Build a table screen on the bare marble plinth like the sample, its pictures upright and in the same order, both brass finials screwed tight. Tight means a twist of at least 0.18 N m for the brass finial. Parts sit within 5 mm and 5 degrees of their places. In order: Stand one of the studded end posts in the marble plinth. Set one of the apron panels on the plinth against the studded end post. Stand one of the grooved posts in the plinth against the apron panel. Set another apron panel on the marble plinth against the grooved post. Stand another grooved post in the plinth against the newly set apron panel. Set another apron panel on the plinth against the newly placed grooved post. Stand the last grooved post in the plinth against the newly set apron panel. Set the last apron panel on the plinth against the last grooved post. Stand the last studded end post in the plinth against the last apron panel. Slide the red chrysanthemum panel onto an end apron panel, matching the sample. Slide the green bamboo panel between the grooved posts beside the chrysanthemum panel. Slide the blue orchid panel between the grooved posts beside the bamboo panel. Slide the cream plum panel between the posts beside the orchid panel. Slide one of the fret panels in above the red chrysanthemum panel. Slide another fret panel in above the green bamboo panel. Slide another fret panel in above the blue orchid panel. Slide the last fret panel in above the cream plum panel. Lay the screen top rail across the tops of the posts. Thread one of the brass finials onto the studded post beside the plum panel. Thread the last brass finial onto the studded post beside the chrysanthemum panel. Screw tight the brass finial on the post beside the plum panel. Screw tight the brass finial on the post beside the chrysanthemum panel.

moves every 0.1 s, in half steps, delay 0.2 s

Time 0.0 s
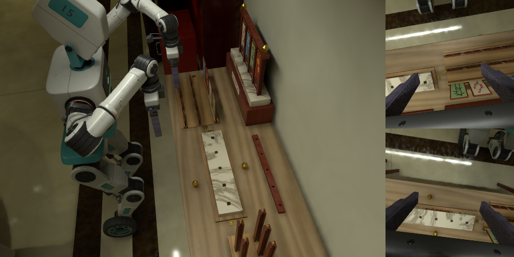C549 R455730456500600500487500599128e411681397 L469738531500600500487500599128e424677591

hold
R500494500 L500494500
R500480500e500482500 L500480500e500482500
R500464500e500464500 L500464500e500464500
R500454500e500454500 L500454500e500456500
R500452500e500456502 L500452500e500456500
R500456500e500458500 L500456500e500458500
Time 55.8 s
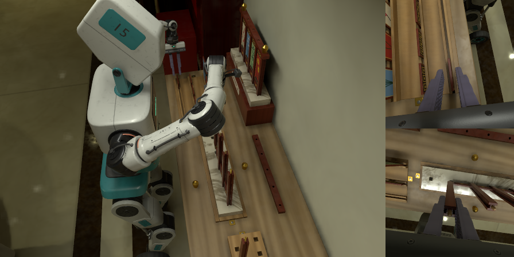C549 R512748477500600501514501401020e502669403 L463798606507590457401500485025e402712593

R495506493 L500524500
R497506493 L500538500
R500506498 L500548500
R500508500 L500542498
R500508500 L498530500
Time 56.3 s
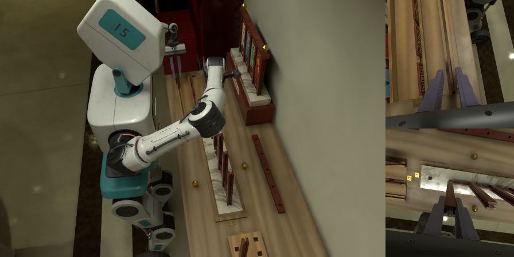C549 R512749476500600501514501401020e502670402 L463805606506590457401500485025e406712594

L498516502
L500504500
R500506500
hold
hold
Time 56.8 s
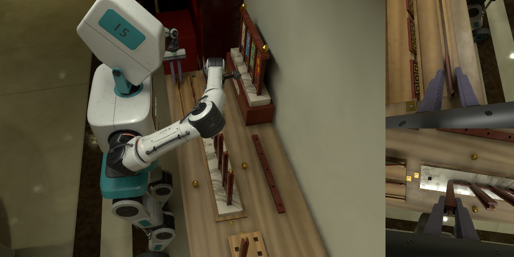C549 R512750476500600501514501401020e502670402 L463810606507590457401500485025e408712594

R498500500
R500492500
R503490505
R505490507
hold
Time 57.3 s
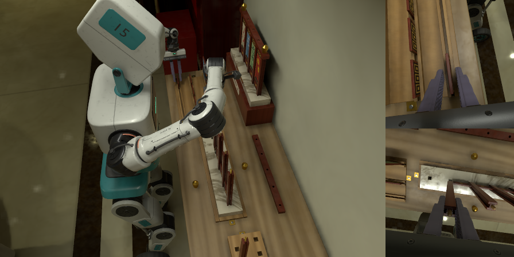C549 R512749476500600501514501401020e502669402 L463810606506590457401500485025e408712594

R500498502
hold
hold
R498502498
R499506494
R499506494
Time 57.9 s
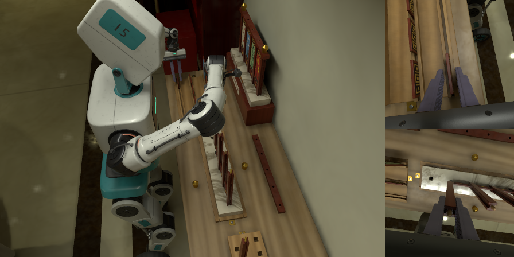C549 R512748477500600501514501401020e502669403 L463810606507590457401500485025e408712594

R500506498
R500508500
R500508500
R500506500
R500502500
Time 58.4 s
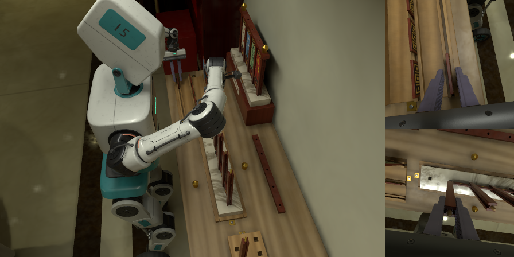C549 R512750476500600501514501401020e502670402 L463810606507590457401500485025e408712594

hold
hold
R500508498
R501518496
R501520496
R502514498
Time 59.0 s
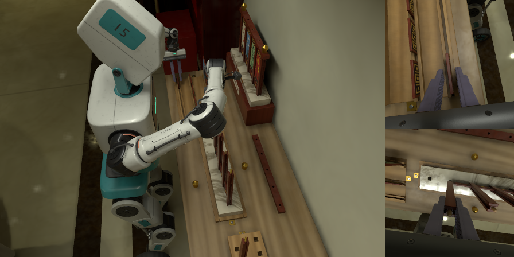C549 R512752476500600501514501401020e503671402 L463810606507590457401500485025e408712594

R502512500
R500512500
hold
hold
hold
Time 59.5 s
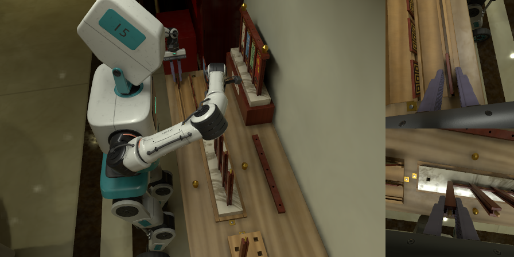C549 R512755476500600501514501401020e503672402 L463810606507590457401500485025e408712594

hold
R500512500
R500520500
R500522500
R500520500
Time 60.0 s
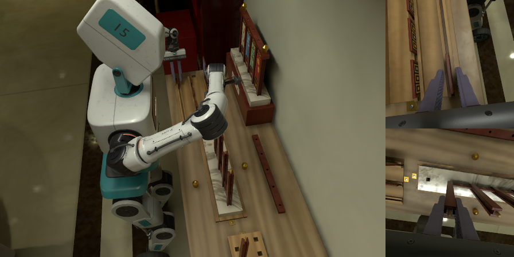C549 R512757476500600501514501401020e504673402 L463810606507590457401500485025e408712594

R500516500
R500510500
hold
hold
R500500500500500500520 L500500500500500500475
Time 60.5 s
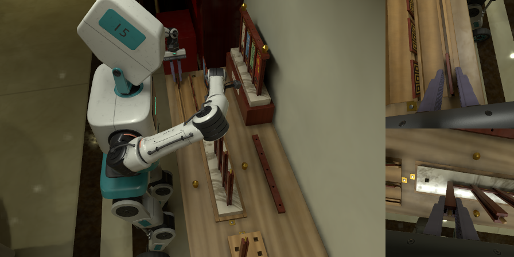C549 R512761476500600501514501401020e505675403 L463810606506590457401500485025e408712594

hold
hold
hold
hold
hold
R500498500 L500498500
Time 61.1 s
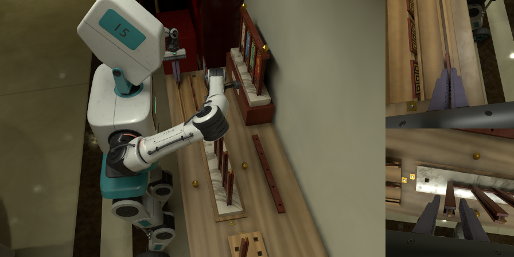C549 R512761476500600501514501401040e505675403 L463810606507590457401500485005e408712594

R500488500 L500488500
R500474500 L500472500
R500448500 L501446494e469504491
R500426498500500500503 L507428485e465502490
R502412488 L520438457e471500491
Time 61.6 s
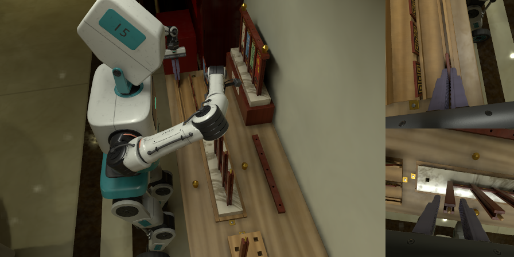C549 R512755476500600501514501401040e503672402 L463804606507590457401500485005e404713593

R504414474 L533462425e479502492
R508444442 L545484406
R511482411 L548496401
R514502397 L546502400
R516502395 L546502400
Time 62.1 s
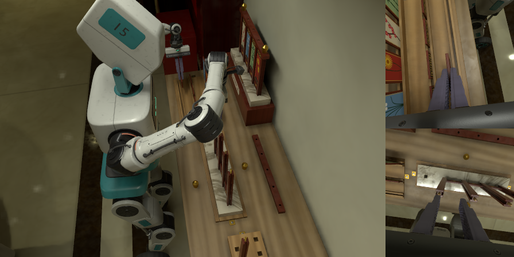C549 R514738464500600501514501401040e499666389 L472795586506590458401500486005e400712592

R514502395 L546502400
R514504395e471514410 L545500402
R514504397e466516415 L545500402
R514502397e464522417 L545502402
R514502397e461526420 L545502402
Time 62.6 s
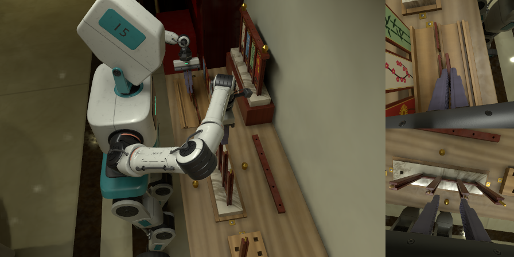C549 R517739435500600501514501401043e492670363 L484795559506590457401500486005e409711595

R516504395e458530426 L546502400
R516504395e455534429 L546502400
R514504397e454534437 L545500402
R514502397 L545500402
R516502397 L545502402e604494487
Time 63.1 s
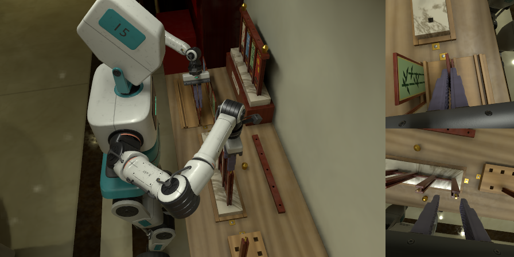C549 R521740406500600501514501401043e480679343 L496796532506590457401500486005e430711596

R514504397 L543504402
R514504395 L541506404
R514502395 L533510412
R516502397 L525512423
R516502397 L518514428
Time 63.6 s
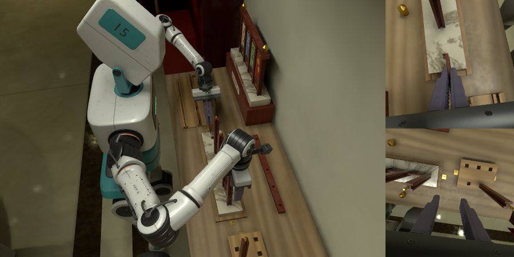C549 R524741378500600501514501401043e468690331 L507797506506590457401500486005e458711589

R514502397 L513516433
R512502405e474514487 L511516449e547504465
R512502419 L506512466
R510500441 L503504484
R504502464 L501502496500500500500
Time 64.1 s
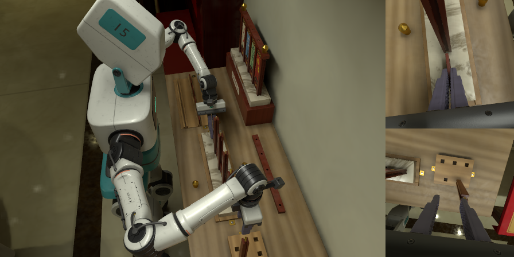C549 R528741352500600501514501401043e460695326 L510801490506590457401500486005e473713580

R503500484 L500500500
R501500496
hold
hold
R502510500 L501500496
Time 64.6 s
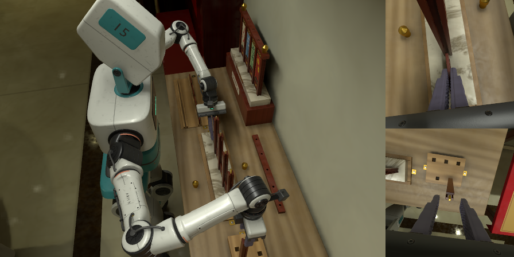C549 R528741347500600501514501401043e459696326 L510801489506590457401500486005e473713580

R502524500 L501500492
R500544500 L501500492
R500558500 L501500494
R500566500 L501500496
R500564500 L501500496
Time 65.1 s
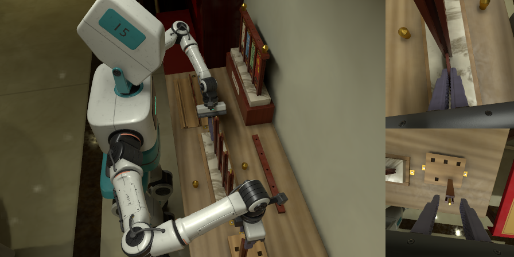C549 R529750347500600500514500401043e458699325 L510802488506590457401500486005e474713579

R498548500 L501502494
R498530500 L501502494
R500516500 L501502496
L501504496
hold
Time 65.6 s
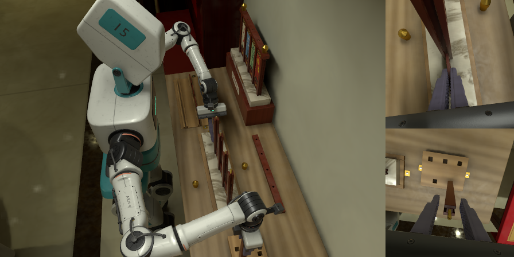C549 R528761347500600500514501401043e457702325 L511802487506590457401500486005e475713578

hold
R500498500500500500460 L498502500500500500517
R500500500500500500460
R500500500500500500460
hold
R500500500500500500470
hold
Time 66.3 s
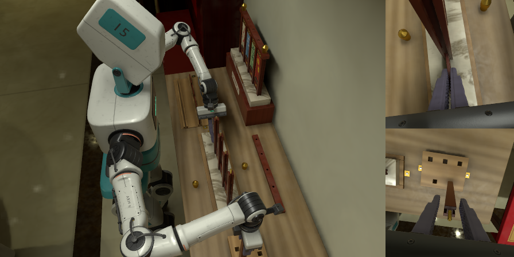C549 R528761347500600500514500401020e457702324 L511802487507590457401500486017e475714578

R500498500 L502496502
R500486500 L501488506
R502470500 L500474514
R503444505 L497452530
R503424517e515470509 L498432546
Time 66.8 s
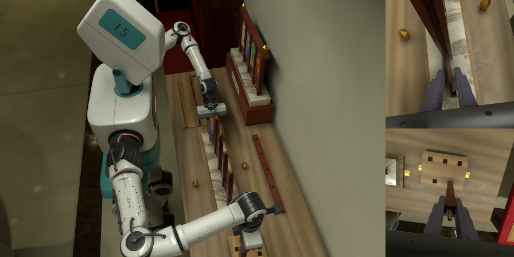C549 R528760347500600500514501401020e457702325 L511801487506590457401500486022e475713579

R512438551 L506422562
R522466583 L514420571
R529488602 L521424577
R528496606 L523430581500500500503
R524500608e554464540 L515442590
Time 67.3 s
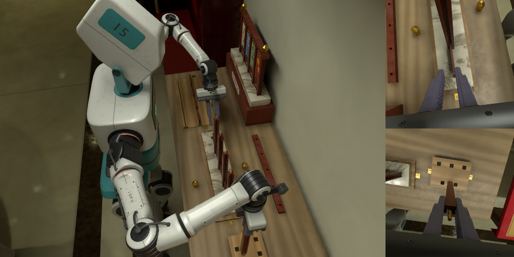C549 R532746360500600500514500401020e467692330 L513781503507590457401501485022e459705589

R520500609e551464543 L507456599
R510498609e549470545 L496478605
R499500609e547474547 L488496607
R491500610e543474548 L483504609
R487500609 L483506611
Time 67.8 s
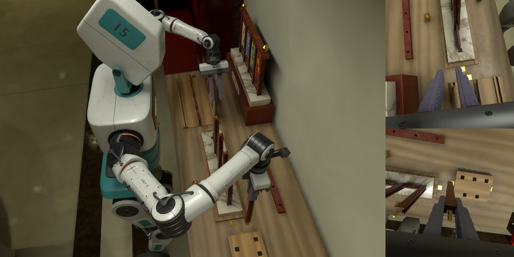C549 R537746386500600500514500401020e479685339 L515770526507590457401501485025e446705594

R483500609 L483508611
R483500609 L483508609
R483500609 L483506609
R483500609e536478573 L483504609
R483498609e533478579 L484504603
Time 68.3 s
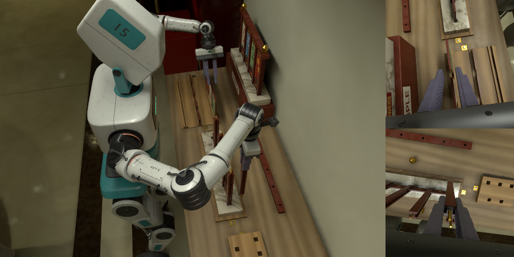C549 R534746416500600500514500401020e491679354 L511771556507590456401501485025e432708596

R483498609e531482582 L486504591
R483500609e528488586 L489504565
R483502609e523492589 L493504539
R483500609e517494592 L499502518
R484500607e512496595
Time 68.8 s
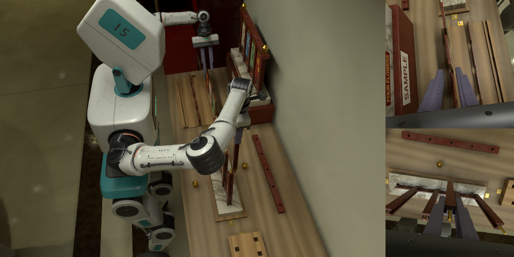C549 R529746449499600500514500401020e502673382 L507772582507590456401501485025e428709596

R483500609 L500500500
R483500609 L500500500
R483500609
R482500606
R473502599
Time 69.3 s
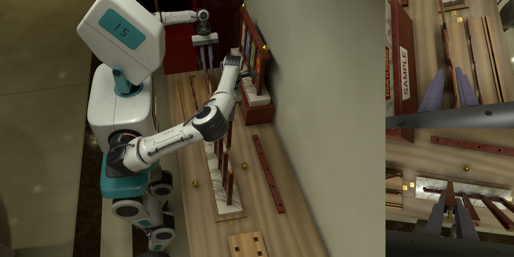C549 R525746479499600500514500401020e504674410 L507772584507590457401501485025e429709596

R463502585
R452504553
R444504519
R451504500
R467504492
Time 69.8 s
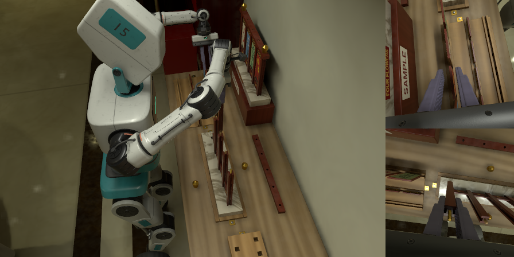C549 R515747500500600500514500401020e500675426 L507772584507590457401501485025e429709596

R483502495
hold
hold
hold
R501504496 L500510500
